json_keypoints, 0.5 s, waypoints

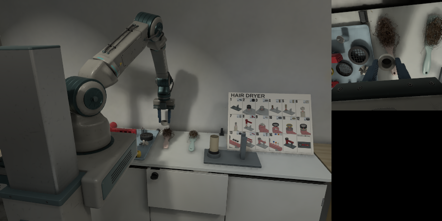R 599 -137 116, 1 1 -100, 2 -100 -1, 40. Base. Camera -568 -400 557, 93 20 -31, 21 -98 -2
{"arm": {"points": [597.8, -137.6, 235.8, 598.3, -107.0, 116.0, 599.7, -166.7, 115.7]}, "base": [0.0, 0.0, 0.000]}

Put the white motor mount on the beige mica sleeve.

{"arm": {"points": [501.2, -302.9, 276.5, 501.5, -276.2, 156.4, 502.8, -330.1, 156.6]}}
